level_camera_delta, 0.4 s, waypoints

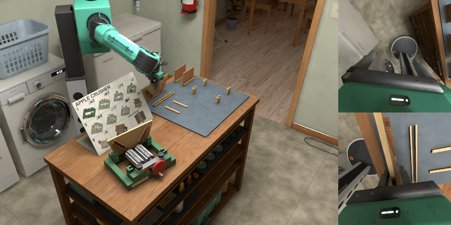R -92 1061 1777, 1 100 1, 79 0 -62, 31. L -230 709 2304, -1 100 0, 22 0 -98, 110. Base. Camera 1138, 0 58 82, 100 0 0

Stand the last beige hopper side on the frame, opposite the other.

R500527500 L500500500 B500500500
